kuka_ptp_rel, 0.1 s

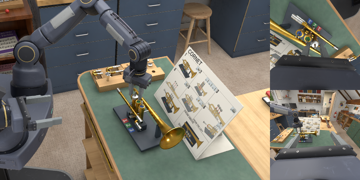R joints 39 -38 -15 137 65 72 59, 292 -262 399, 86 48 -15, 50 -85 13, 110. L joints 9 49 40 81 -50 75 -74, 532 113 158, 0 1 -100, -89 45 0, 34. Torso joints 576. Base. Camera 541 -982 1130, -1 76 -65, 99 7 7

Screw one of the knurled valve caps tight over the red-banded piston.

R: PTP_REL {A1 0.00, A2 -0.03, A3 0.08, A4 0.02, A5 0.03, A6 -0.05, A7 0.03}
L: PTP_REL {A1 -0.92, A2 -0.59, A3 -1.86, A4 -0.07, A5 1.39, A6 -0.95, A7 8.64}
L: GRIP(41.7)
